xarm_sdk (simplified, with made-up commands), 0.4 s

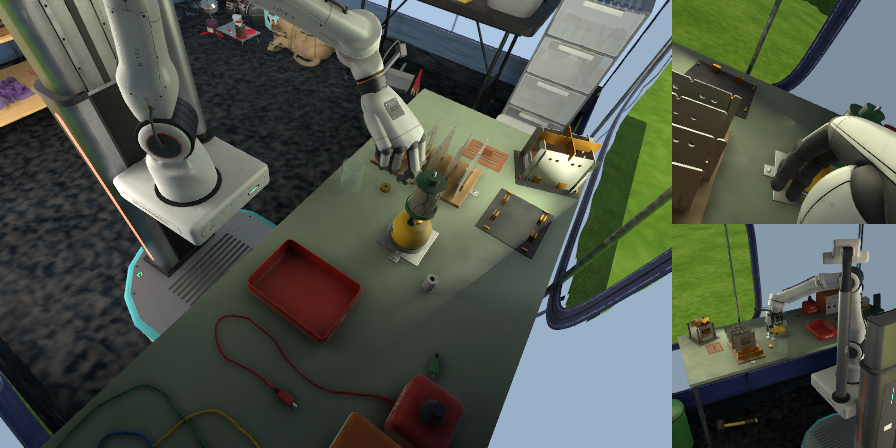R 521 262 105, 5 9 -99, 94 -35 1, 46, tips 21 33 176, 34 100 178, 8 100 178, -14 58 92, -30 55 83. Base. Camera 697 -363 684, -27 54 -80, 84 54 7
arm.set_servo_cartesian([521.1, 262.3, 104.6, 179.1, -5.8, 69.5])
arm.set_gripper_position(288)
arm.move_thumb(21.2, 32.7, 176.4)
arm.move_index(33.6, 100.0, 177.6)
arm.move_middle(8.4, 100.4, 178.2)
arm.move_ring(-14.0, 58.1, 92.3)
arm.move_little(-30.1, 55.4, 83.5)
base.move(0.0, 0.0, 0.0)

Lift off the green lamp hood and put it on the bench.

arm.set_servo_cartesian([541.1, 244.8, 189.4, 179.4, -15.0, 56.1])
arm.set_gripper_position(286)
arm.move_thumb(21.6, 32.4, 176.4)
arm.move_index(33.6, 99.3, 177.6)
arm.move_middle(8.3, 100.5, 178.2)
arm.move_ring(-14.1, 57.7, 93.2)
arm.move_little(-29.5, 55.6, 84.4)
base.move(0.0, -0.1, 0.0)
